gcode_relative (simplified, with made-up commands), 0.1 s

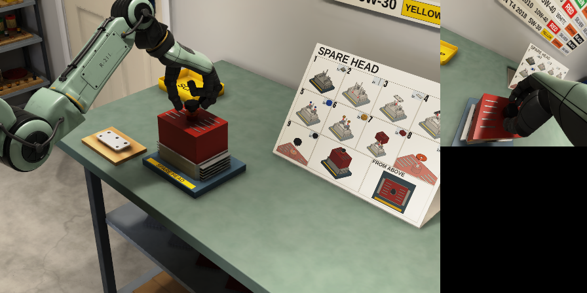R 729 167 188, 0 1 -100, 96 -28 0, 41, tips 20 26 149, 31 86 150, 8 86 150, -13 48 79. Base. Camera 111 -810 785, 49 69 -53, 81 -58 0

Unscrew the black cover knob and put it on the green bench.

G91 G1 X0.2 Y0.0 Z0.9 A-0.1 B0.0 C-8.5 S32.6
M100 (thumb) 0.0 2.0 0.0
M100 (index) 0.0 -4.0 0.0
M100 (middle) 0.0 -2.0 0.0
